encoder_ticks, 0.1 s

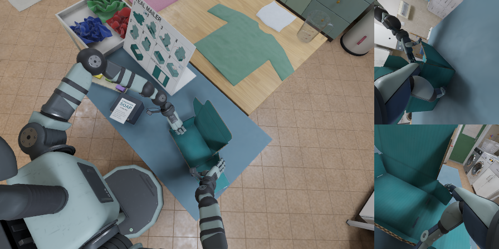R joints 129 35 16 122 4 21 -4, 488 -171 911, 0 48 -88, 97 -20 -11, 81, tips 12 -32 88, 22 121 81, 3 128 86, -15 122 82. L joints 107 29 36 95 -5 -21 -117, 507 61 877, 27 -18 -95, 17 98 -13, 17, tips 14 -29 103, 18 -59 105, 4 -59 104, -11 -61 102. Torso joints 746. Base. Camera 310 -179 1814, 25 23 -94, 79 -61 6
3520,2447,2229,3432,2099,2289,2005,81,12,-32,88,22,121,81,3,128,86,-15,122,82,3264,2378,2463,3126,1996,1810,716,17,14,-29,103,18,-59,105,4,-59,104,-11,-61,102,746,0,0,2048

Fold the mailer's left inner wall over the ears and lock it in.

3511,2429,2244,3427,2108,2297,2031,81,13,-31,89,22,120,83,3,128,86,-15,122,82,3259,2378,2462,3123,1994,1810,713,15,12,-32,102,18,-58,105,3,-59,104,-11,-61,102,745,0,0,2048
